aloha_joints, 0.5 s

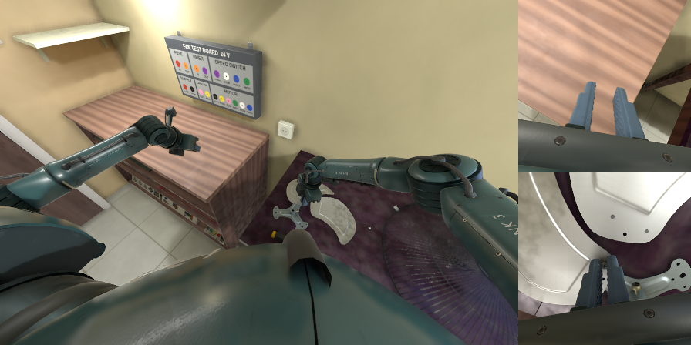R joints 76 8 -124 54 -80 53 113, 524 -89 771, 0 0 -100, -91 -41 0, 8. L joints 36 61 -42 102 47 -60 -145, 552 360 961, 61 0 -79, 0 -100 0, 23. Torso joints 470. Base. Head 11 49. Camera 106 16 1395, 65 13 -75, 20 -98 0
[0.621, 1.066, -0.734, 1.779, 0.813, -1.047, -2.532, 0.21, 1.323, 0.135, -2.164, 0.947, -1.397, 0.924, 1.974, 0.07, 0.470, 0.000, 0.000, 0.000, 0.200, 0.850]

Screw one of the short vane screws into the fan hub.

[0.621, 1.066, -0.734, 1.779, 0.813, -1.046, -2.532, 0.21, 1.301, 0.150, -2.107, 0.949, -1.453, 0.949, 0.901, 0.06, 0.470, 0.000, 0.000, 0.000, 0.201, 0.847]
